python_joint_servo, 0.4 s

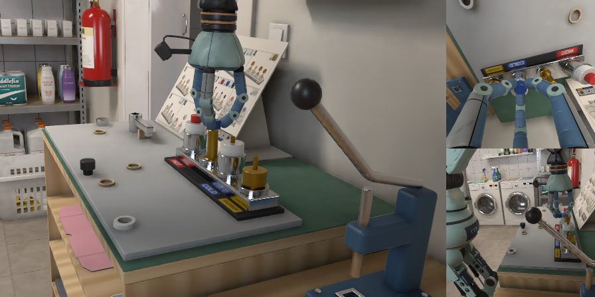R joints 17 38 74 2 61 -66, 567 -170 143, 0 0 -100, 66 75 0, 16, tips 0 -16 146, 13 8 146, -15 8 146. Torso joints 285. Base. Camera 239 -889 325, 42 86 -28, 91 -42 5
arm.servo_j([0.289, 0.667, 1.290, 0.042, 1.062, -1.157])
arm.gripper.move(0.016)
arm.move_thumb(0.000, -0.016, 0.146)
arm.move_index(0.013, 0.008, 0.146)
arm.move_middle(-0.015, 0.008, 0.146)
torso.move(0.285)
base.move(0.000, 0.000, 0.000)

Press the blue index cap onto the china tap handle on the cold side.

arm.servo_j([0.289, 0.768, 1.103, 0.041, 1.142, -1.154])
arm.gripper.move(0.001)
arm.move_thumb(0.000, -0.004, 0.141)
arm.move_index(0.000, 0.000, 0.139)
arm.move_middle(-0.002, 0.000, 0.139)
